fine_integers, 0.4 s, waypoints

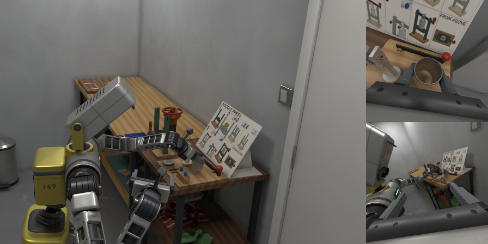R 275 -269 1110, 25 97 -7, 95 -26 -15, 110. L 605 265 904, 74 23 -63, 29 -96 0, 56. Base. Camera 41 -1432 1746, 25 91 -34, 97 -24 7
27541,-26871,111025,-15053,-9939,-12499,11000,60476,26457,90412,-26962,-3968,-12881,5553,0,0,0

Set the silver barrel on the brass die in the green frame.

27500,-26875,111036,-15051,-9942,-12505,11000,47798,33975,97789,-27165,-3500,-13016,4530,-4,-1,2
